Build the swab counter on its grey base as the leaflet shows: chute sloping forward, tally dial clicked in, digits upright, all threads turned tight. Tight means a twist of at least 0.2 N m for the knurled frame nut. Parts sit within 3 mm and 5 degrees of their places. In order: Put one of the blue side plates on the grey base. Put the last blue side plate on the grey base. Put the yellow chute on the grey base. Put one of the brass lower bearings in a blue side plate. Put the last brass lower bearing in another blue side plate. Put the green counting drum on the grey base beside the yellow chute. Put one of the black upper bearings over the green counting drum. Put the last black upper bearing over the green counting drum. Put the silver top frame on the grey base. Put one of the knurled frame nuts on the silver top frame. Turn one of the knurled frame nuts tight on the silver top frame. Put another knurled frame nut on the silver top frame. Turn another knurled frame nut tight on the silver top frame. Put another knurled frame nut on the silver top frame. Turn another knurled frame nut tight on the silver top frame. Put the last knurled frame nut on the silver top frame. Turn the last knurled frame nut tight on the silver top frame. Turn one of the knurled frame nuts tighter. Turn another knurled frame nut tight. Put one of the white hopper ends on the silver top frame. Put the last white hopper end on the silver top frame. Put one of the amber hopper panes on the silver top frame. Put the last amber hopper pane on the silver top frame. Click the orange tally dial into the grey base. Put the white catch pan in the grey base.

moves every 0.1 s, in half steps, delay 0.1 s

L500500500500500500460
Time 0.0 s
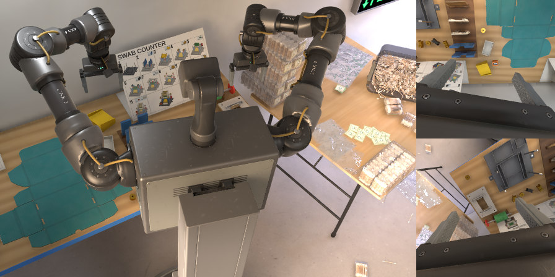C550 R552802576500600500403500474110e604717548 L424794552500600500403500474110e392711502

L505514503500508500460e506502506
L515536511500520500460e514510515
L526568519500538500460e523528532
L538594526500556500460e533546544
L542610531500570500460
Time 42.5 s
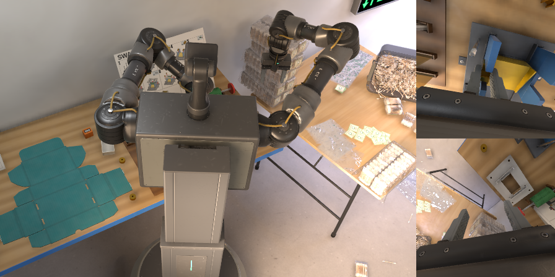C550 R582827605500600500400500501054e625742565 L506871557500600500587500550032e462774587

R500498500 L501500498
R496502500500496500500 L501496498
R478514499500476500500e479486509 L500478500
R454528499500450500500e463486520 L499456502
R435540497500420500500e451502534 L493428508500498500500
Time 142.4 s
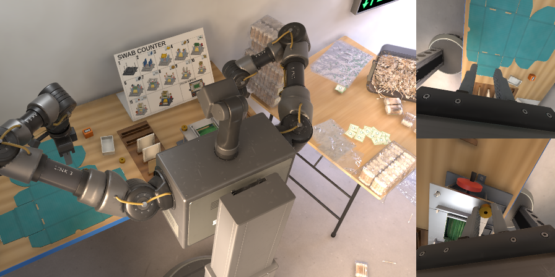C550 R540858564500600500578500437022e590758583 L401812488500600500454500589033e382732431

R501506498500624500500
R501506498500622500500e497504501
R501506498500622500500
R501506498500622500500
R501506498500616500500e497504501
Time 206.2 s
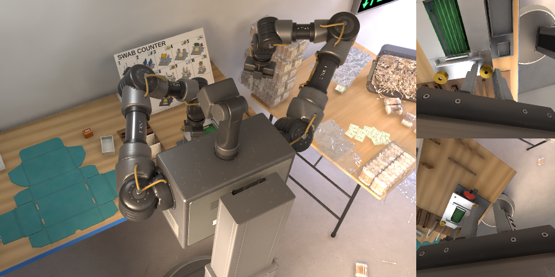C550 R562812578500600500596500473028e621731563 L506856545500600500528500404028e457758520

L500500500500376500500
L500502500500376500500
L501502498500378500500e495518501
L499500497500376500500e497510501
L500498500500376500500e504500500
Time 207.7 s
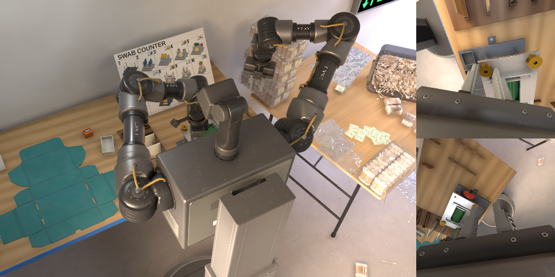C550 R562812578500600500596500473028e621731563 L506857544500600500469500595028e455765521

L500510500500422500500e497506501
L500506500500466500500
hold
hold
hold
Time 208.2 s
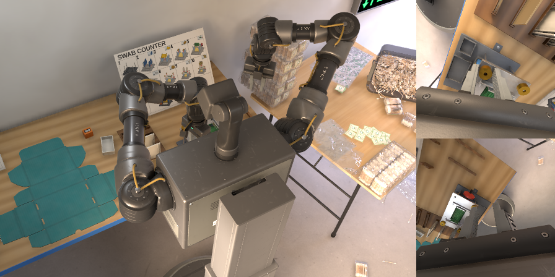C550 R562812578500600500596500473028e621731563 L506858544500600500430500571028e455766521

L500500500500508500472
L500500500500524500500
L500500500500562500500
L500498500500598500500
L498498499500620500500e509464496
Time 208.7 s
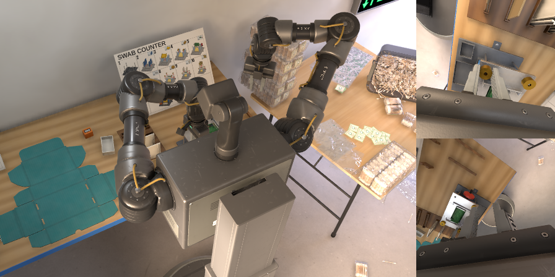C550 R562812578500600500596500473028e621731563 L506858545500600500461500592023e456764520

L498498499500626500500
L498498499500626500500
L498498499500626500500
L498498499500624500500e508484498
L498498499500624500500e500500500
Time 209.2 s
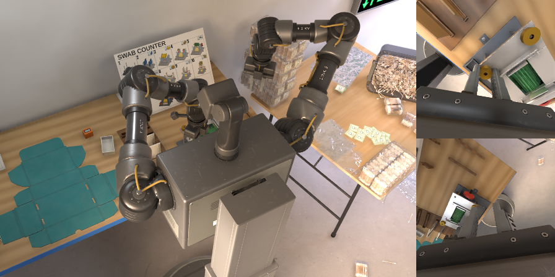C550 R562812578500600500596500473028e621731563 L506858545500600500562500578022e459757520

L498498499500626500500
L498498499500624500500e497504501
L498498499502626501500e497502501
L498498499500624500500e500500500
L498498499500626500500e500500500
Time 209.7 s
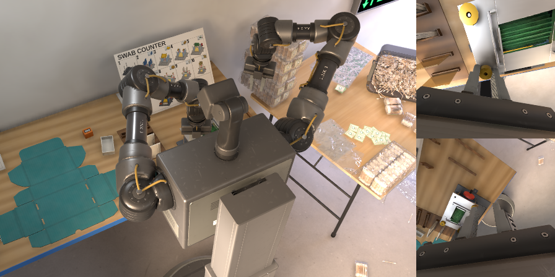C550 R562812578500600500596500473028e621731563 L506858545500600500599500483022e459757520

L498498499500626500500
L498498499500626500500e500500500
L498498499500624500500e496500500
L498498499500624500500e497504501
L498498499500616500500e498496499
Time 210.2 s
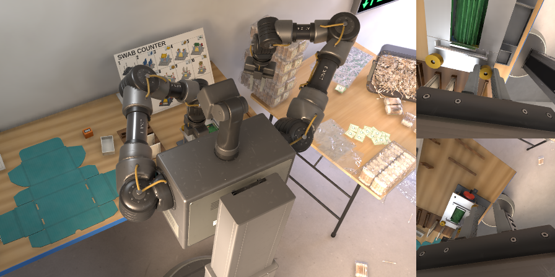C550 R562812578500600500596500473028e621731563 L506858545500600500532500405022e459757520

L498498499500578500500
L498498499500534500500
hold
hold
L498490499500488500510
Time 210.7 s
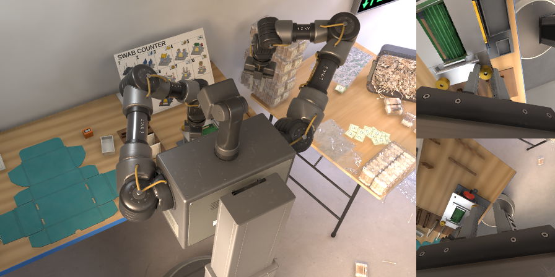C550 R562812578500600500596500473028e621731563 L506859545500600500498500400022e460756520

L498484499500472500506
L498482499501434498500
L499484497501400498500
L500498496500380500500
L500502500500378500500
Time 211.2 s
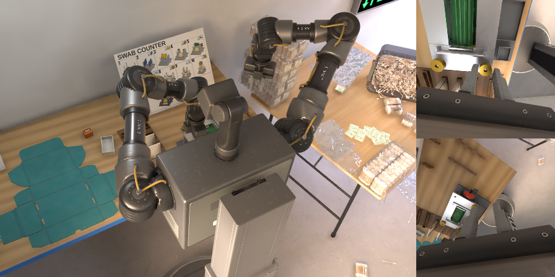C550 R562812577500600501596500473028e621731563 L506856544500600501556500417028e456760520

L501502503498378499500
L502502501498378499500e496522502
L501500498500376500500e502508501
L501500498500376500500e504498500
L500498500500376500500e500500500
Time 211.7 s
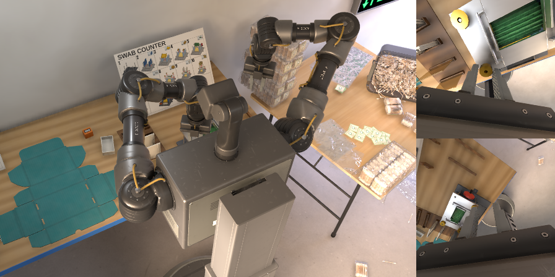C550 R562812578500600500596500473028e621731563 L506856544500600500600500508028e455764520

L500500500500376500500e500498500
L500500500500378500500e500504500
L498500499500378500500e504500500
L498500499498378499500e500502500
L498500499500376500500e500498500
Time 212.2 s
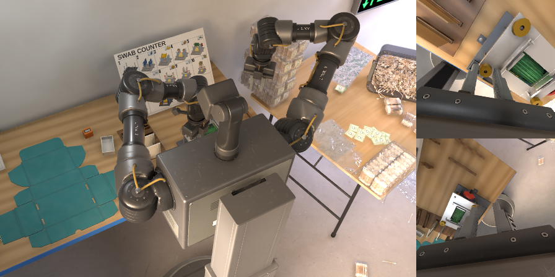C550 R562812578500600500596500473028e621731563 L506856545500600500542500591028e455764520

L500500500500376500500e500500500
L500500500500376500500e500498500
L500508500498376499500e502508501
L501514498500380500500e503514502
L501512498500420500500e503514502
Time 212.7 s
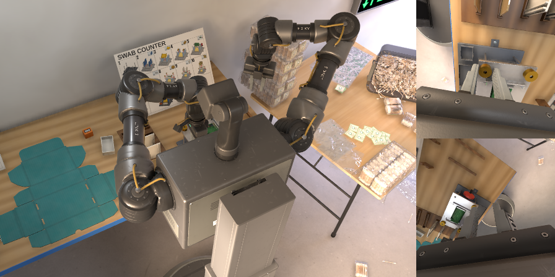C550 R562812578500600500596500473028e621731563 L506858544500600500442500582028e455766521

Le500504500
hold
L498500499500500500500
hold
hold
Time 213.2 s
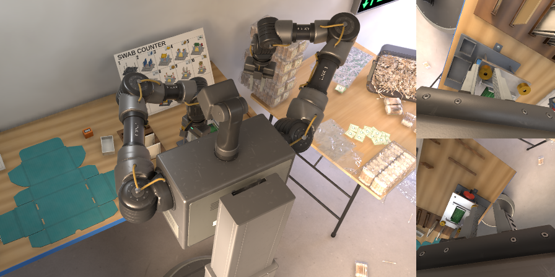C550 R562812578500600500596500473028e621731563 L506858544500600500430500572028e455766521

L500500500500510500472
L500500500500524500500
L500500500500560500500
L500500500500598500500
L500500500500620500500e515466497
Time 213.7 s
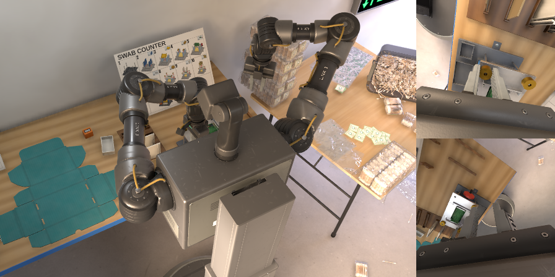C550 R562812578500600500596500473028e621731563 L506858544500600500462500592022e456764520

L500500500500624500500
L500500500500624500500
L500500500500626500500
L501500498500626500500e508484498
L501500498500624500500e500500500
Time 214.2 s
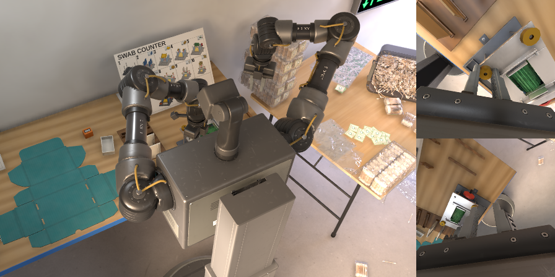C550 R562812578500600500596500473028e621731563 L506858545500600500563500578022e459757520

L501500498500622500500
L499500497500624500500e496502500
L499500497500624500500e497504501
L499500497500624500500e496502500
L499500497500624500500e497504501
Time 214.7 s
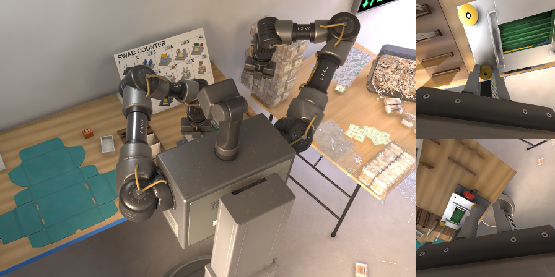C550 R562812578500600500596500473028e621731563 L506859545500600500599500483022e459757520

L499500497500624500500
L498500499500624500500e497502501
L498500499500624500500e500500500
L498500499500624500500e496502500
L498500499500616500500e498498499
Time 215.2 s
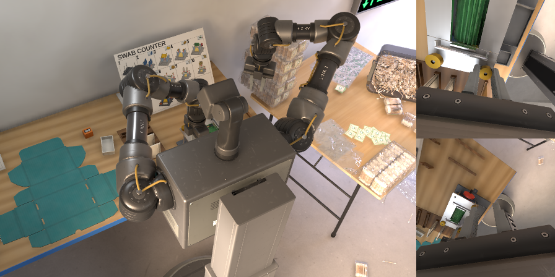C550 R563812578500600500596500473028e621731563 L506859545500600500533500406022e460757520

L498500499500578500500
L498500499500534500500
hold
hold
L498490499500488500510
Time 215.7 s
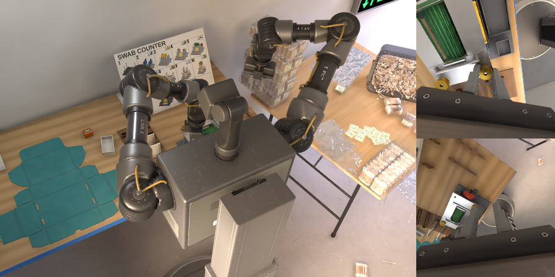C550 R563812578500600500596500473028e621731563 L506859545500600500499500400022e460757520

L498484499500472500506
L498482499500434500500
L498492499500402500500
L500500500500382500500
L500500500500376500500
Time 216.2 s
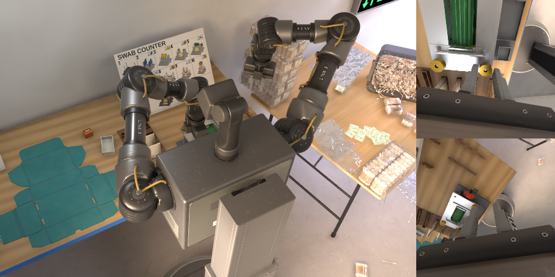C550 R562812578500600500596500473028e621731563 L506856544500600500556500417028e457760520

L500500500500376500500
L501500498500376500500e492520502
L501500498500378500500e497508501
L501500498500378500500e500500500
L500500500500378500500e500502500
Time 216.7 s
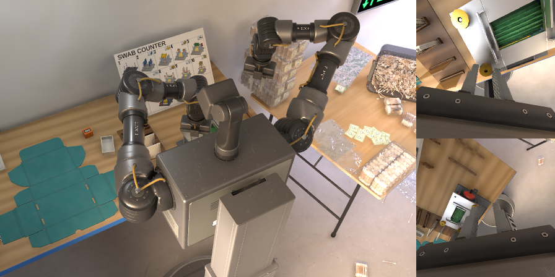C550 R562812578500600500596500473028e621731563 L506856544500600500600500508028e455764520

L499500502500376500500e500498500
L500500500500376500500e500500500
L498500499500376500500e504498500
L501500498500378500500e500500500
L500500500500378500500e500500500
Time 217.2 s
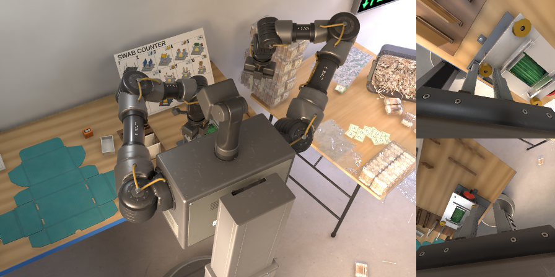C550 R562812578500600500596500473028e621731563 L506856545500600501541499591028e455764520

L500500500498378499500e500502500
L498500499498378499500e500500500
L498508499500376500500e497506501
L501516498500382500500e501526503
L500512500500420500500e496524502
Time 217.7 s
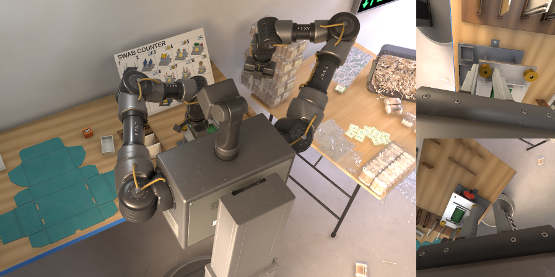C550 R562812578500600500596500473028e621731563 L506858544500600500442500581028e455766521

L500504500
hold
hold
hold
L500500500500508500472
L500500500500524500500
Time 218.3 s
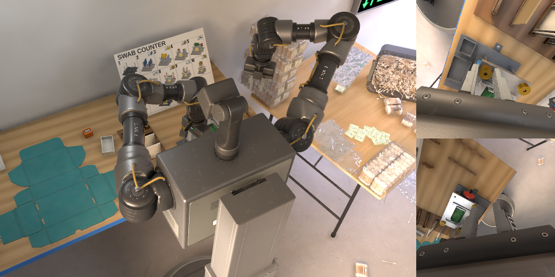C550 R562812578500600500596500473028e621731563 L506858544500600500431500572028e455768521

L500500500500562500500
L500500500500598500500
L500500500500620500500e511466497
L500500500500624500500
L500500500500624500500
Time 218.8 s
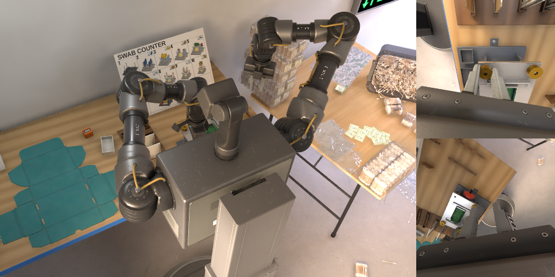C550 R562812578500600500596500473028e621731563 L506859545500600500493500600022e457762520

L500500500500626500500
L498500499500624500500
L498500499500624500500e508484498
L498500499502624501500e500500500
L498500499502624501500e496502500
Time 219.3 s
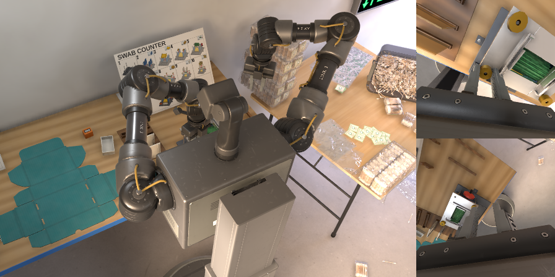C550 R563812578500600500596500473028e621731563 L506859545500600500584500554022e459757520

L498500499500624500500e500502500
L498500499500624500500e500502500
L498500499500624500500e500498500
L498500499500624500500e497502501
L498500499500624500500
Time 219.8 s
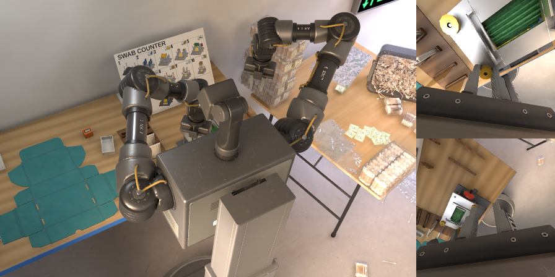C550 R562812578500600500596500473028e621731563 L506859545500600500588500453022e459757520

L498500499500624500500e498498499
L498500499500624500500e501494498
L498500499500616500500e496502500
L498500499500578500500
hold
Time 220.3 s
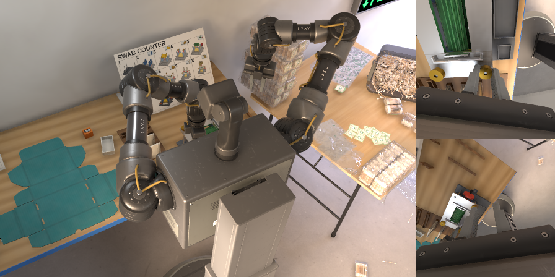C550 R563812578500600500596500473028e621731563 L506859545500600500506500400022e459757520

L498500499500506500500
hold
hold
L498490499500488500510
L498484499500472500506
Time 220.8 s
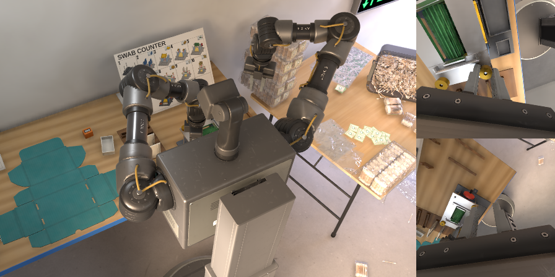C550 R563812578500600500596500473028e621731563 L506859545500600500501500400023e459757520

L498482499500436500500
L501492498500402500500
L501498498500382500500
L500500500500376500500
L499502502500376500500
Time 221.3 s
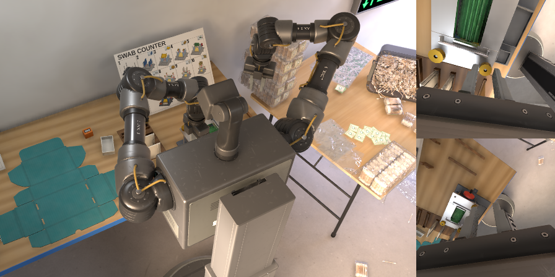C550 R562812578500600500596500473028e621731563 L506856544500600500572500431028e456761520

L500502500500378500500e492522502
L500500500500376500500e497510501
L501498498500376500500e504498500
L500500500500376500500e500500500
L500500500500378500500e504498500
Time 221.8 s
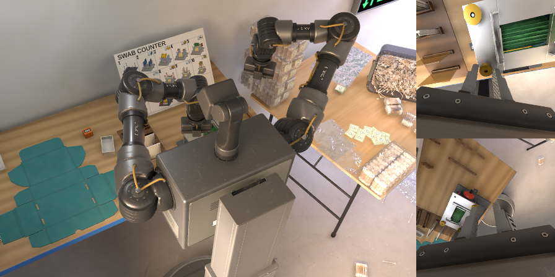C550 R562812578500600500596500473028e621731563 L506856545500600500596500529028e455764520

L500500500500376500500e500502500
L498498499500376500500e503494499
L499500497500376500500
L500500500500376500500e500498500
L500500500498378499500e500500500
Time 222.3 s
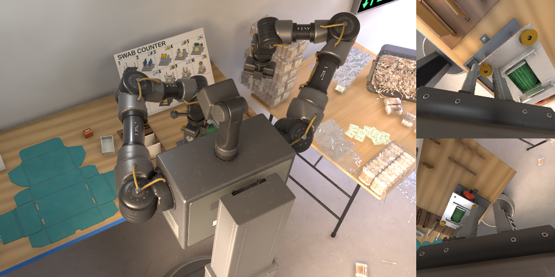C550 R562812578500600500596500473028e621731563 L506856544500600500521500598028e455765520

L500500500500378500500e503490499
L501510498500376500500
L500516500500380500500e499516502
L500514500498420499500e499516502
L498506499500466500500e500500500
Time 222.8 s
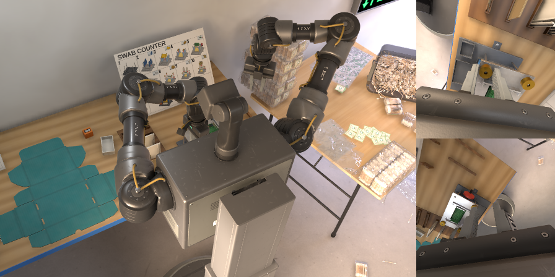C550 R562812578500600500596500473028e621731563 L506859545500600500433500574028e455766521

hold
hold
hold
L500500500500510500472
L500500500500524500500
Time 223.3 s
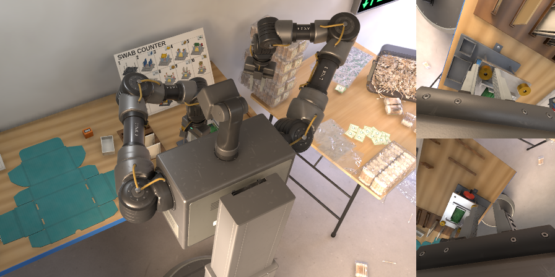C550 R562812578500600500596500473028e621731563 L506859544500600500432500573028e455766521

L500500500500560500500
L500498500500594500500
L500498500500614500500
L500498500500620500500e514464496
L500498500500622500500
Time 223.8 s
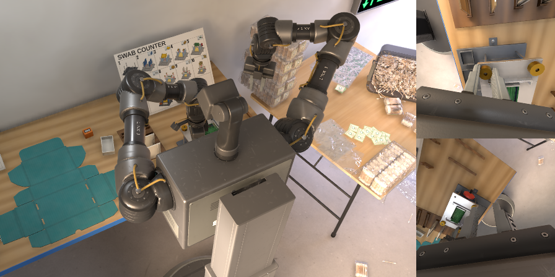C550 R562812578500600500596500473028e621731563 L506859545500600500500500600022e457761520

L500498500500624500500
L500498500500622500500e508486498
L501500498502622501500e504500500
L501498498502620501500
L499498497500614500500e497504501
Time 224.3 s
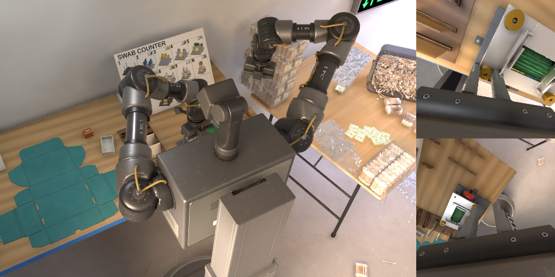C550 R562812578500600500596500473028e621731563 L506859545500600500587500550022e459757520

L499498497500576500500
hold
hold
L499498497500500500500
hold
hold
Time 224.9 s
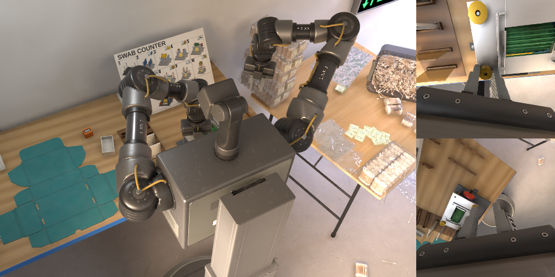C550 R562812578500600500596500473028e621731563 L506859545500600500598500518022e459758520

L499498497500544500504
L499498497500588500500e500498500
L499498497500614500500e500500500
L499498497500614500500e497504501
L498498499500616500500e503496499
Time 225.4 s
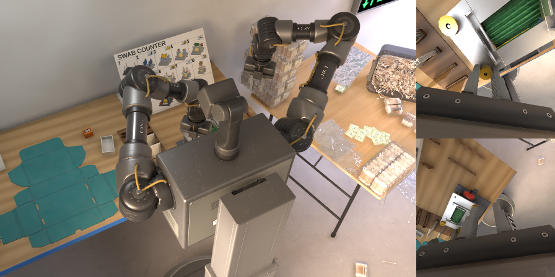C550 R562812578500600500596500473028e621731563 L506859545500600500588500453023e459758520

L498498499500616500500e498496499
L498498499500618500500e496502500
L498498499500610500500e496502500
L498498499500572500500
L498498499500532500500
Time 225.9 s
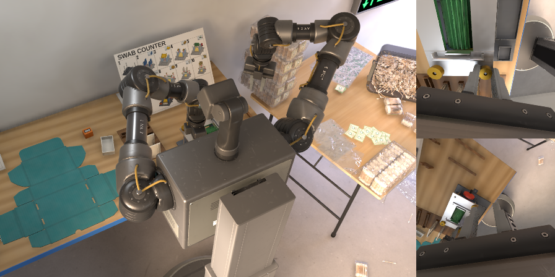C550 R562812578500600500596500473028e621731563 L506859545500600500519500402023e459758520

L498498499500508500500
hold
hold
L498498499500546500500e497502501
L498498499500590500500
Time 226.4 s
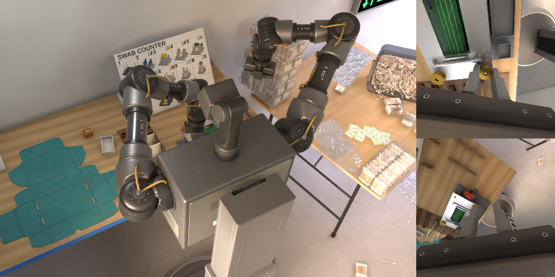C550 R563812578500600500596500473028e621731563 L506859545500600500507500400023e459758520

L498498499500614500500e496500500
L498498499500610500500
L498498499500574500500
L498498499500534500500
hold
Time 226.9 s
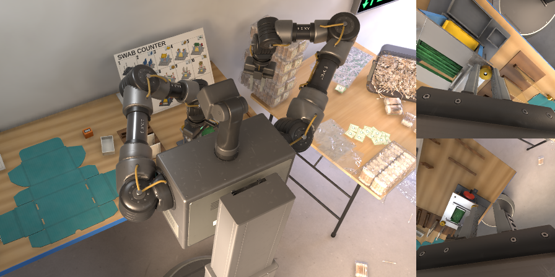C550 R562812578500600500596500473028e621731563 L506859544500600500441500419023e460756520

hold
L498488499500490500510
L498480499500474500506
L498480499500440500500
L500482500502408501500
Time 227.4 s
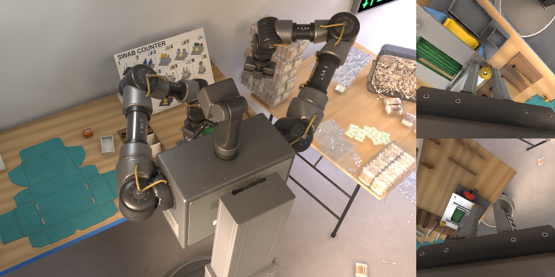C550 R562813578500600500596500473028e621731563 L506858544500600499456499410029e459757520

L501488503503386499500
L500500500500384500500
L499502502500384500500
L500502500500384500500
L501510498500380500500e492522502
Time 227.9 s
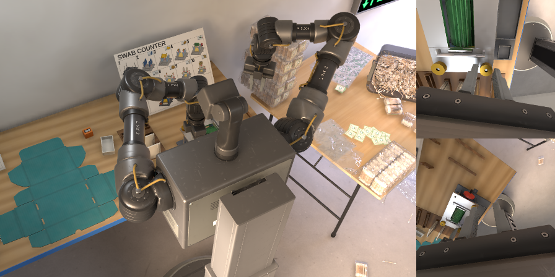C550 R562812578500600500596500473028e621731563 L506856545500600500550500413029e455763520

L499516497500384500500e501524503
L500514500500420500500e499516502
hold
L500502500500494500500
hold
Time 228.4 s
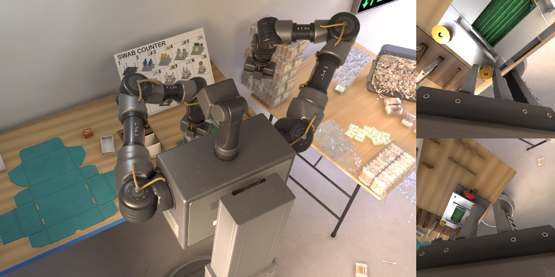C550 R562812578500600500596500473028e621731563 L506859545500600500588500453029e455767521

hold
L501498498500510500472
L500500500500518500500
L500500500500516500500
L500500500500510500500
